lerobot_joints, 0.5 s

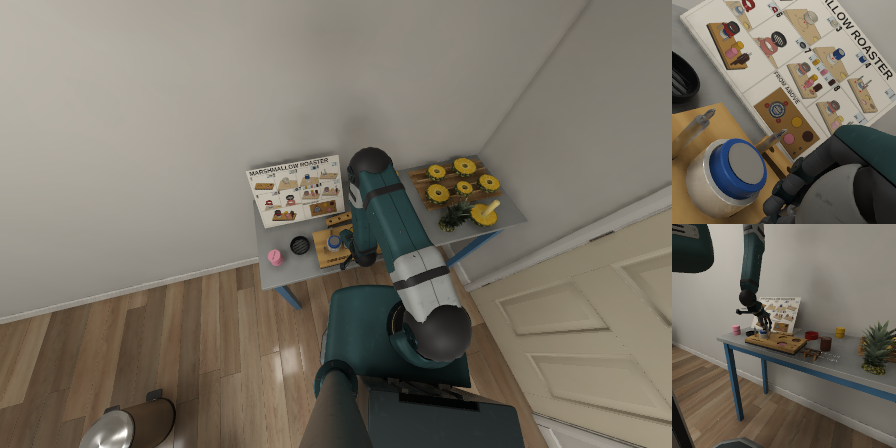R joints -24 72 126 -65 -8, 420 174 953, 19 -1 -98, 85 50 16, 1, tips 16 39 124, 21 53 124, 4 57 125. Torso joints 938. Base. Camera 4 179 1872, 48 5 -87, 10 -100 0
{"j1.pos": -24.3, "j2.pos": 72.4, "j3.pos": 126.4, "j4.pos": -65.2, "j5.pos": -7.8, "grip.pos": 1, "thumb_x.pos": 15.8, "thumb_y.pos": 38.7, "thumb_z.pos": 123.9, "index_x.pos": 20.8, "index_y.pos": 53.0, "index_z.pos": 124.3, "middle_x.pos": 3.5, "middle_y.pos": 57.3, "middle_z.pos": 124.9, "t1.pos": 937.8, "forward.pos": 0.0, "left.pos": 0.0, "turn_left.pos": 0.0}

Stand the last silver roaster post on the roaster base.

{"j1.pos": -24.3, "j2.pos": 73.7, "j3.pos": 125.2, "j4.pos": -65.2, "j5.pos": -7.7, "grip.pos": 0, "thumb_x.pos": 14.3, "thumb_y.pos": 41.2, "thumb_z.pos": 122.9, "index_x.pos": 20.7, "index_y.pos": 53.4, "index_z.pos": 124.6, "middle_x.pos": 4.2, "middle_y.pos": 54.5, "middle_z.pos": 124.1, "t1.pos": 937.6, "forward.pos": 0.0, "left.pos": 0.0, "turn_left.pos": 0.0}
